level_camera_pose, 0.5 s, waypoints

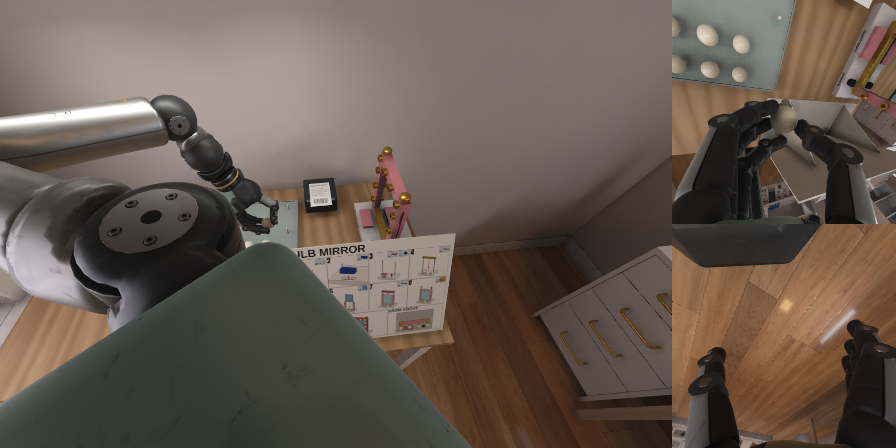R 264 1116 -312, 8 99 -9, 73 1 69, 126, tips 0 -79 143, 23 77 145, 0 78 144, -23 78 145. L -184 541 414, 35 94 -5, 91 -32 26, 23, tips 0 20 144, 23 -15 147, 0 -20 147, -23 -2 144. Base. Head 49 53. Camera 1527, 0 80 60, 100 0 0
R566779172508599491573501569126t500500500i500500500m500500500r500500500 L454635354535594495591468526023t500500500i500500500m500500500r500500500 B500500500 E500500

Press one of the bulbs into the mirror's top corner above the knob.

Rt500499499 L490630357563577492574437475008t500486495i500511496m500511497r500501499
